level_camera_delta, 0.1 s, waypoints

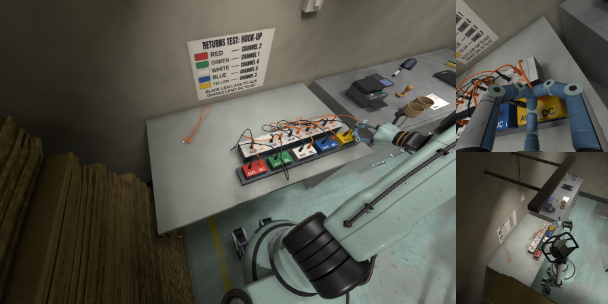R 597 540 480, -42 46 78, 58 80 -15, 0, tips 0 -2 132, 8 4 131, -7 4 132. Base. Camera 1503, 0 85 53, 100 0 0

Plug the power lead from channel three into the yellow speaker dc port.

R500513499500500500519t500519482i477487475m525486474 B500499500
